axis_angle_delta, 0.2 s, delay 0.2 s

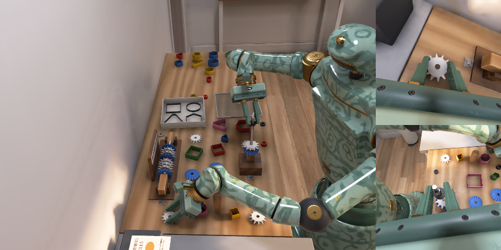R 446 -55 224, 5 71 -71, 100 -7 0, 21. L 774 92 21, 70 -11 -71, -14 -99 2, 37. Base. Camera 818 816 937, -13 -78 -61, -97 22 -6

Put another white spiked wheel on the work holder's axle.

right position: 0.1 0.0 -5.3; rotation: -0.07 0.99 -0.13 0.2; gripper: 0.0
left position: 0.1 0.0 -0.2; rotation: -0.29 0.95 0.08 0.3; gripper: 3.2
base: 0.0 0.0 0.0
